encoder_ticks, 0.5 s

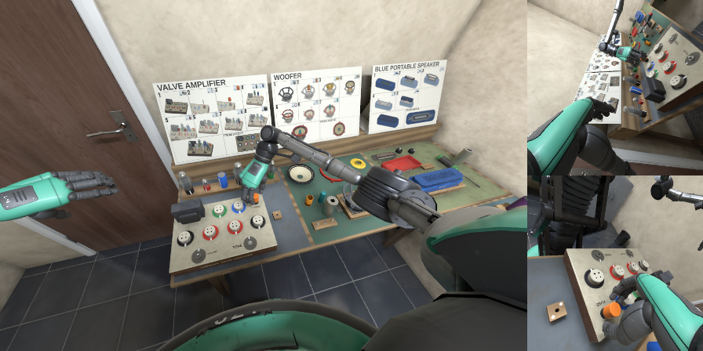R joints 52 24 -56 68 89 -92 -94, 456 -89 93, 0 0 -100, -60 80 0, 37, tips 15 21 125, 24 73 125, 6 73 125, -10 40 66, -22 40 59. L joints -11 47 25 116 92 -68 -76, 432 333 240, 52 -7 -85, -28 93 -24, 96, tips 15 12 123, 21 -106 124, 4 -106 125, -13 -107 122, -28 -104 102. Torso joints 367. Base. Head -14 46. Camera 89 -20 604, 66 -17 -73, -25 -97 1
2645,2326,1415,2819,3058,997,980,37,15,21,125,24,73,125,6,73,125,-10,40,66,-22,40,59,1919,2587,2331,3362,3091,1277,1181,96,15,12,123,21,-106,124,4,-106,125,-13,-107,122,-28,-104,102,367,0,0,2048,1885,2570

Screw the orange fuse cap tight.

2702,2256,1373,2708,3051,895,798,37,15,21,124,24,72,125,6,72,125,-10,40,66,-22,39,60,1920,2586,2331,3361,3091,1277,1180,96,15,12,123,21,-106,124,4,-106,125,-13,-107,122,-28,-104,102,367,0,0,2048,1885,2568
